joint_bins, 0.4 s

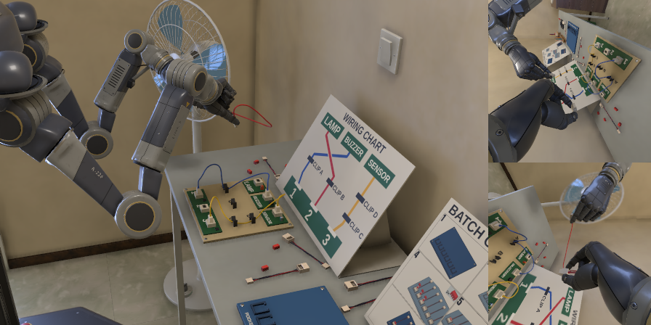R joints 21 49 -33 104 50 -86 -65, 552 -69 262, 69 0 -72, 1 100 1, 2, tips 15 36 125, 16 61 126, 7 45 65, -10 43 57, -21 41 52. L joints -6 32 11 115 37 -101 -91, 515 112 233, 74 -1 -67, 1 100 0, 3, tips 15 -34 125, 16 -60 126, 7 -44 65, -10 -43 58, -21 -41 53. Torso joints 531. Base. Camera 210 -1248 814, 26 84 -48, 96 -30 1

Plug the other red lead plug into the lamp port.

146 143 145 95 154 127 89 0 128 128 128 128 128 128 128 128 128 128 128 128 128 128 128 92 123 102 112 91 171 157 0 128 124 127 129 132 127 128 127 127 128 128 127 128 127 127 128 128 128 128
